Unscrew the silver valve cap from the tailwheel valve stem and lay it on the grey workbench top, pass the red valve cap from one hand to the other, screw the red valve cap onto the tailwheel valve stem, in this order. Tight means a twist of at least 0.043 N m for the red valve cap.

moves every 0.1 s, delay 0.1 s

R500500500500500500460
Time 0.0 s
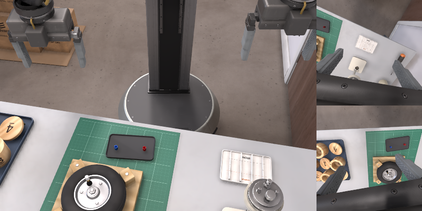C551 R441621378500600500600500499110e409538430 L555607367500600500600500499110e584533424

R501501493499503499460
R501502481497507497460
R502503468496511494460
R503505460495514492460 L500500500
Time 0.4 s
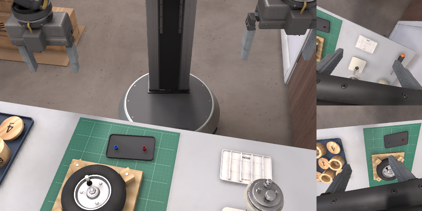C551 R442622371504600497599496490067e409541427 L555607367500600500600500499110e584533424

R505506458494515491460
R506507459493516491471
R506507462493517491500
R507507464493517491500
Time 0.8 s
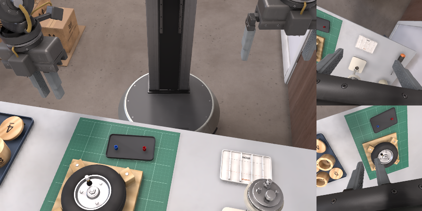C551 R444624356513598488595484472024e411547423 L555607367500600500600500499110e584533424

R508508466493517491500e498526490
R508510469493518491500e495528491
R507511471494518491500e495529492
R508511474494518492500e497529492
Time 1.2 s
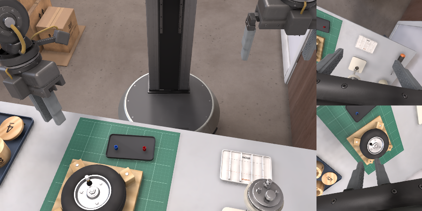C551 R446628343521595475582469452024e411557419 L555607367500600500600500499110e584533424

R508512477495518492500e499530492
R509513479496518493500e502531492
R509513481497519493500e504539491
R509514484498519494500e509544490
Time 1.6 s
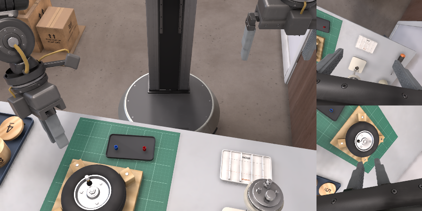C551 R450633334523590464564458436024e411569416 L555607367500600500600500499110e584533424

R508516488500519495500e515546490
R508517491502519496500e521542492
R507517493504519496500e526536492 Le500500500
R507517496505519497500e531530493
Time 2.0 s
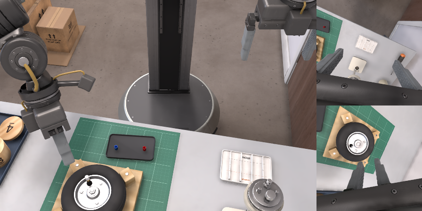C551 R453640329519590460541456420024e417587412 L555607367500600500600500499110e585532424

R507517498506519499500e531520494
R506518500508518500500e529509494
R505516501509517500500e530496495
R504516503510517500500e529489495
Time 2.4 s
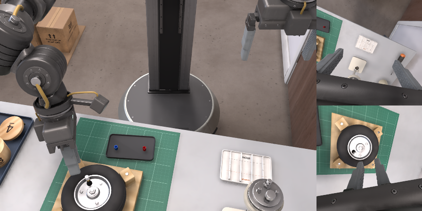C551 R455648328510594467515465407024e432594408 L555607367500600500600500499110e584533424

R503515503510517500500e529482496
R503514503511517501500e529479498
R502514504512516501500e521485499
R502515506513515501500e512498500
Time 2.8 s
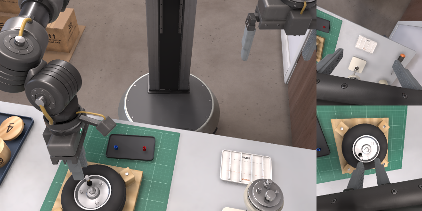C551 R457654329504598479495479402024e441589407 L555607367500600500600500499110e584533424

R500514505513514502500e507514500
R499513505513514502500e508526501
R499509504511522501500e510538504
R499504502505539500500e510546505
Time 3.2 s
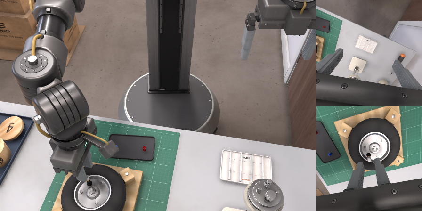C551 R457660332500600498475498403024e445592407 L555607367500600500600500499110e584533424

R499500500501552500500e510542507
R498500498499557501500e513531507
R500499498499545501500
R500499499499523501500
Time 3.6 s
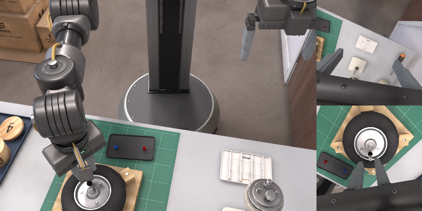C551 R457661333501600501418501442024e450607409 L555607367500600500600500499110e584533424

R499498499499507501500
hold
hold
hold
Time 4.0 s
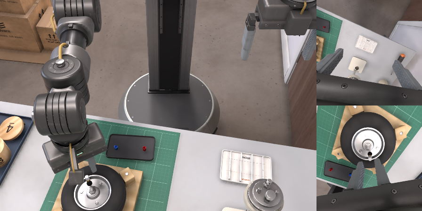C551 R457660333500600501412500452024e452609410 L555607367500600500600500499110e584533424

hold
R500505499
R500510499
R500512499
R500511499e504497501
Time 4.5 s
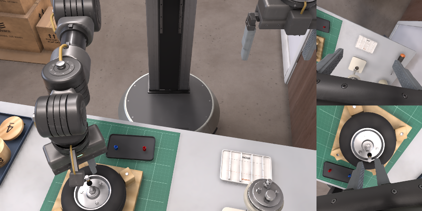C551 R457663332500600500412500452024e452608410 L555607367500600500600500499110e584533424

R500510499
R500508500
hold
hold
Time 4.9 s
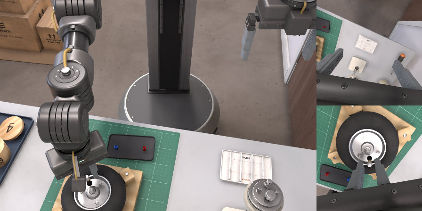C551 R457666332500600501412500452024e453606409 L555607367500600500600500499110e584533424

hold
R500500500500500500476
hold
hold
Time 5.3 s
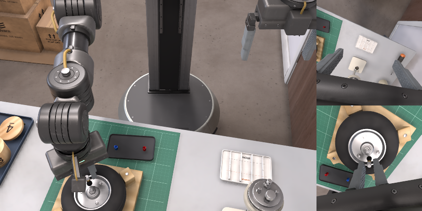C551 R457667332500600500412500452009e452606409 L555607367500600500600500499110e584533424

hold
R500500500500496500500
R500500500500477500500
R500500500500456500500
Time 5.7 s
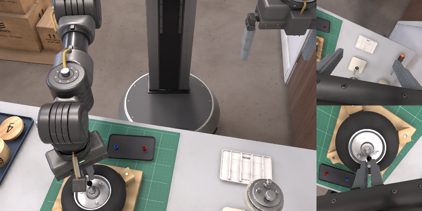C551 R457667332500600500415500448008e452606409 L555607367500600500600500499110e584533424

R500500500500444500500
R500500500500441500500e495496500
R500500500500442500500e498501500
R500500500500442499500e498503501
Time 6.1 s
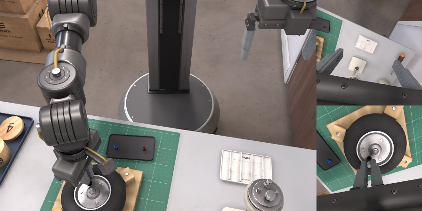C551 R457667332499600500486500401008e450604409 L555607367500600500600500499110e584533424

R500499500500442499500e499501500
R500499500500441500500e500499500
R500499500500442500500e500500501
R501499500500442500500e500500501
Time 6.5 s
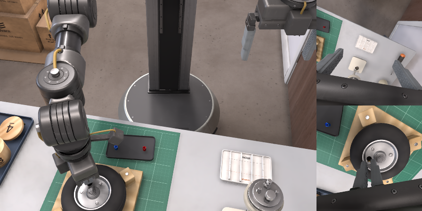C551 R457667332500600500555500417008e450605409 L555607367500600500600500499110e585533424

R501499500500442500500e500500501
R500499501500441500500e500501499
R500499501500442500500e499500499
R500499501500442500500e499499499
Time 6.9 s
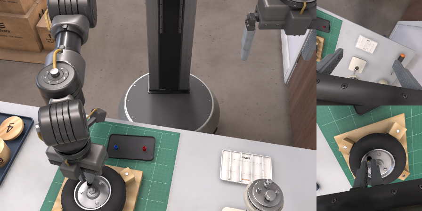C551 R457667332500600500600500495008e449605409 L555607367500600500600500499110e584533424

R500499501500441500500e500499499
R500499501500442500500e501499499
R500499501500442500500e501499499
R500499501500441500500e500498499
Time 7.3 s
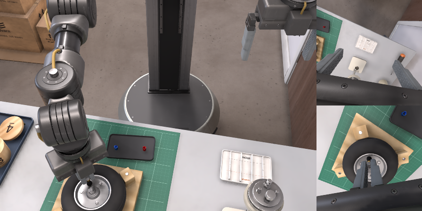C551 R457667332500600500578500562008e449605409 L555607367500600500600500499110e584533424

R500499500500442500500e501499501
R500499500500442500500e502498500
R500499500500441500500e502500501
R500499500500441500500e501500501
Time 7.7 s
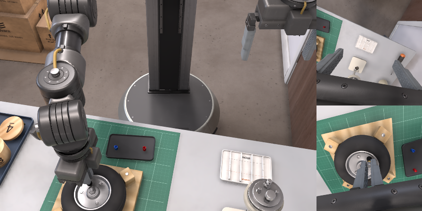C551 R457667332501600500507500600008e450604409 L555607367500600500600500499110e584533424

R500499500500442500500e500501501
R500499500499441500500
R500499500499441500500e499500499
R500499500500444500500e502498501
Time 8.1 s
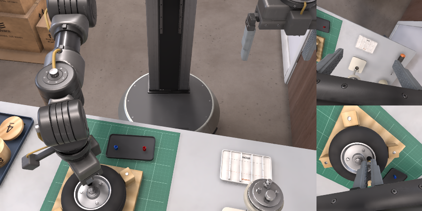C551 R457667332500600500431500572008e450604409 L555607367500600500600500499110e584533424

R500499500500457500500
R500499500500472500510
R500499500500486500508e500501501
hold
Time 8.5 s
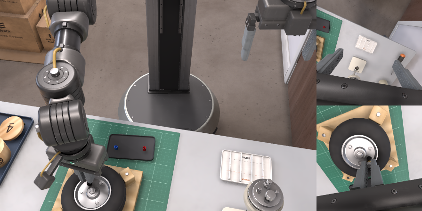C551 R457667332500600500403500526008e450602408 L555607367500600500600500499110e584533424

hold
hold
hold
R500500500500522500500e502507502
R500500500500544500500
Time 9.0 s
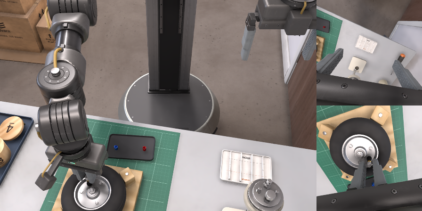C551 R457666332500600500404500527016e450603409 L555607367500600500600500499110e584533424

R500501500500554500500
R501500501500556500500
R501500501500556501500
R500500500500555501500e505492500
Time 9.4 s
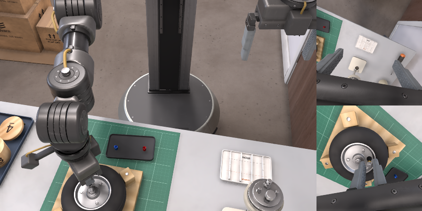C551 R457667332501600500449500586016e453607409 L555607367500600500600500499110e584533424

R499499500500555501500e502494499
R500500501500556500500e501500499
R500500500500555500500e499500500
R500500500500555500500e499499500
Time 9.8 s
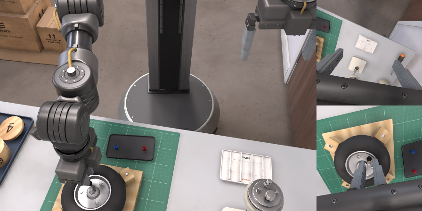C551 R457666332500600500526500597016e454605409 L555607367500600500600500499110e584533424

R500500500500555500500e500499500
R501499500500556500500e500500500
R500500500500555500500e500499500
R499500501500556500500e500500499
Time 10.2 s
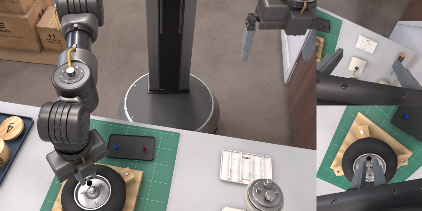C551 R457666332500600500586500550016e454605409 L555607367500600500600500499110e584533424

R500500501500556500500e499501499
R500500500500556500500e499500501
R500500500500556500500e499500500
R500500500500555500500e499501501
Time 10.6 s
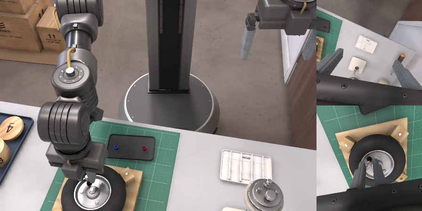C551 R457667332500600500596500473016e454604409 L555607367500600500600500499110e584533424

R500499500500556500500e499501501
R500500500500556499500e500499500
R500500500500556499500e500500501
R500500500500556500500e500501501
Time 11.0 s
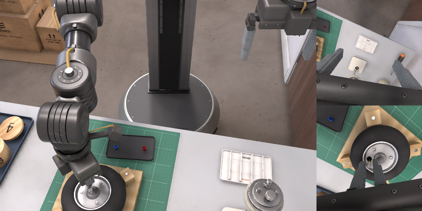C551 R457667332501600500549500413016e454604409 L555607367500600500600500499110e584533424

R500500500500556500500e502500501
R500500500500555500500e502499501
R501500500500556500500e501500500
R500500500500555500500e501501500
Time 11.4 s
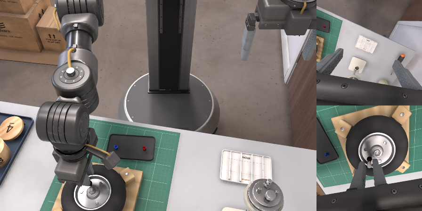C551 R457667332501600500472500404016e454604409 L555607367500600500600500499110e584533424

R500500500500555500500e501501501
R500500500500552500500e500501500
R500499500500534500500
R500500500500514500500
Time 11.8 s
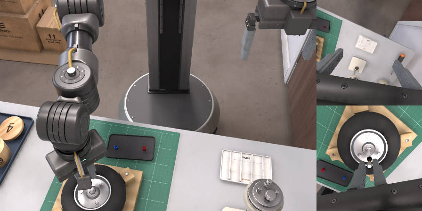C551 R457667332500600500415500448016e454605409 L555607367500600500600500499110e584533424

hold
R500500500500500500484
hold
hold
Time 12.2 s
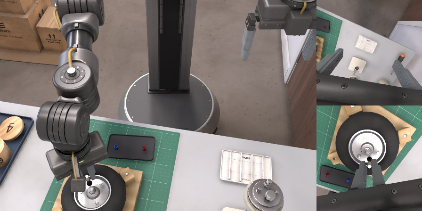C551 R457667332500600500412500453009e454604409 L555607367500600500600500499110e584533424

hold
R500499500500496500500
R500499500500477500500
R500499500500456500500
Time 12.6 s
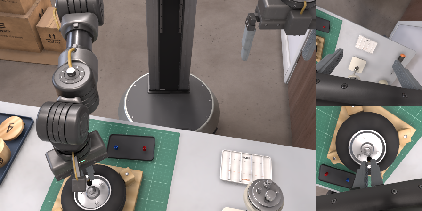C551 R457667332500600500415500448008e454604409 L555607367500600500600500499110e584533424

R500499500500444500500
R500499500499441500500
R500499500499442500500
R500499501500442500500e495493498
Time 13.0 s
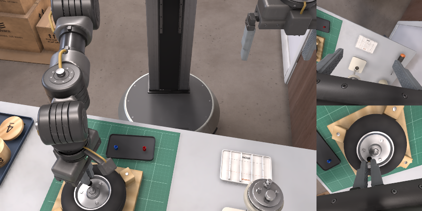C551 R457667332500600500476500403008e451607409 L555607367500600500600500499110e584533424

R500499501500442500500e498492497
R500499500500442500500e500494499
R500499500500441500500e501497500
R500499500500442500500e502499501
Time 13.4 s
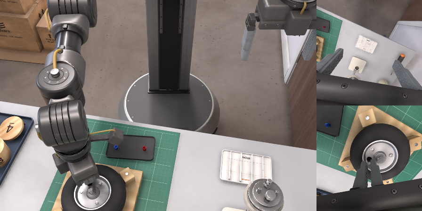C551 R457667332500600500555500416008e450604409 L555607367500600500600500499110e585533424

R500499500500442500500e502500500
R500499500500441500500e501499500
R500499500500440500500e501498500
R500499500500442500500e501500501
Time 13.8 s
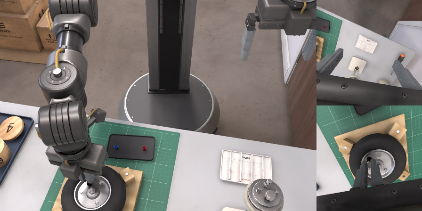C551 R457667332500600501599500484008e450604409 L555607367500600500600500499110e584533424

R500499500500442500500e501500501
R500499500500442500500e500500501
R500499500500441500500e499499501
R500499500500441500500e499501501
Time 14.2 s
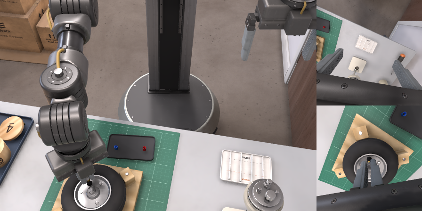C551 R457667332500600501578500562008e451604409 L555607367500600500600500499110e584533424

R500499500500442500500e498499501
R500499500500442500500e498500501
R500499500500441500500e499499500
R500499500500441500500e499499500
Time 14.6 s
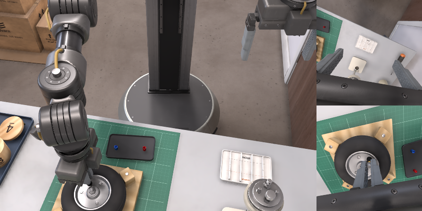C551 R457667332499600500507500600008e450604409 L555607367500600500600500499110e584533424

R500499500500442500500e498500501
R500499500500442500500e498501501
R500499500500442500500e498501501
R500499500500444500500e499499500
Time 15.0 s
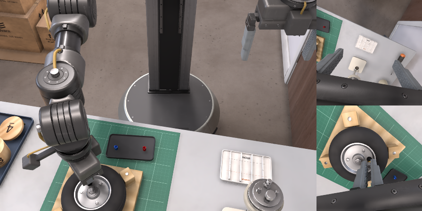C551 R457667332499600500424500565008e449604409 L555607367500600500600500499110e585533424

R500499500500456500500
R500499500500472500510e499500501
R500499501500486500508
hold
